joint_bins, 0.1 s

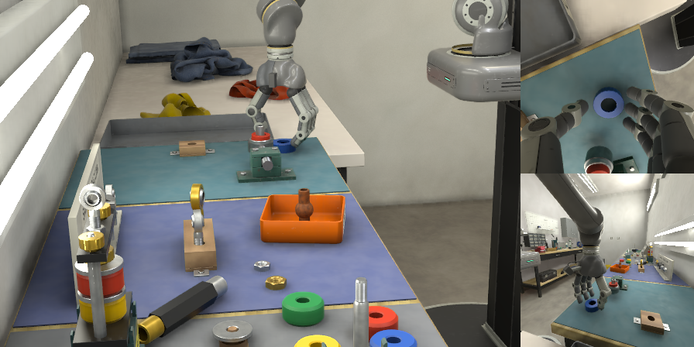R joints 27 35 36 116 -44 45 -134, 540 30 893, 0 1 -100, -89 46 0, 63, tips 0 -45 176, 30 41 178, 0 41 178, -30 41 178. Torso joints 770. Camera 839 1960 1399, -12 -95 -29, -99 14 -3

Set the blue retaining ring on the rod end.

127 129 127 128 127 126 130 63 128 130 128 128 124 128 128 125 128 128 125 128 128
